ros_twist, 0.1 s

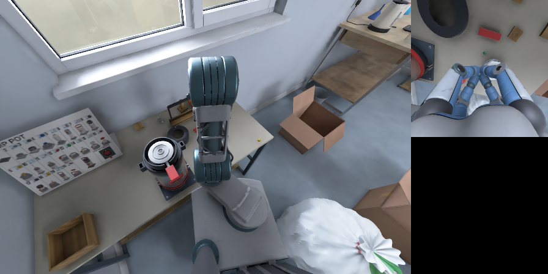R 496 89 161, 1 0 -100, -2 -100 0, 4, tips 0 -11 158, 12 0 158, 0 12 158, -12 0 158. Base. Camera 9 153 786, 53 -8 -84, -14 -99 0

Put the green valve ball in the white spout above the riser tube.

twist: {linear: {x: 0.041, y: -0.026, z: -0.216}, angular: {x: -0.14, y: -0.03, z: 1.38}}
gripper: {position: 0.029}
thumb: {thumb_x: 0.000, thumb_y: -0.018, thumb_z: -0.006}
index: {index_x: 0.028, index_y: 0.000, index_z: -0.008}
middle: {middle_x: 0.000, middle_y: 0.018, middle_z: -0.009}
ring: {ring_x: -0.018, ring_y: 0.000, ring_z: -0.008}
cmd_vel: {linear: {x: 0.000, y: 0.000}, angular: {z: 0.00}}
